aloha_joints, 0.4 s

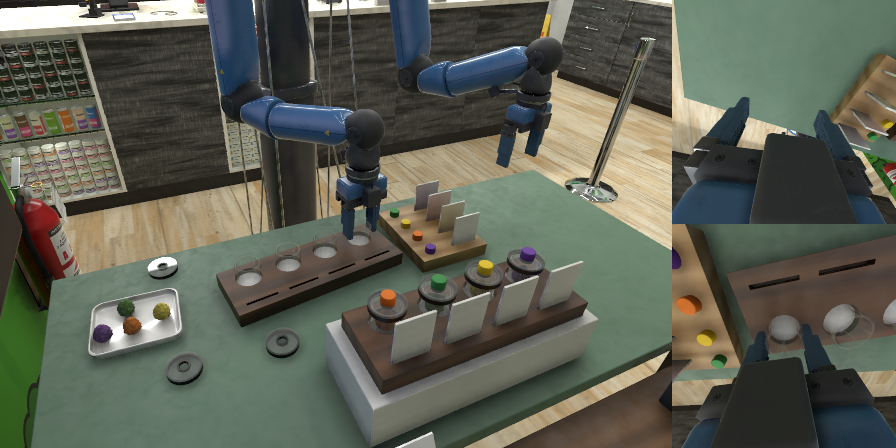R joints -20 -6 104 0 -99 24, 383 -107 918, 0 0 -100, -6 -100 0, 49. L joints 12 7 108 0 -114 -12, 455 296 1012, 0 0 -100, 0 -100 0, 94. Torso joints 830. Base. Camera 1001 -597 1466, -68 47 -56, 56 83 1
[0.211, 0.117, 1.879, 0.000, -1.996, -0.212, 1.00, -0.348, -0.096, 1.821, -0.005, -1.722, 0.412, 0.52, 0.830, 0.000, 0.000, 0.000]

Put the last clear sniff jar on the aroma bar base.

[0.211, 0.117, 1.879, 0.000, -1.997, -0.212, 1.00, -0.346, -0.091, 1.812, -0.002, -1.727, 0.411, 0.71, 0.829, 0.000, 0.000, 0.000]
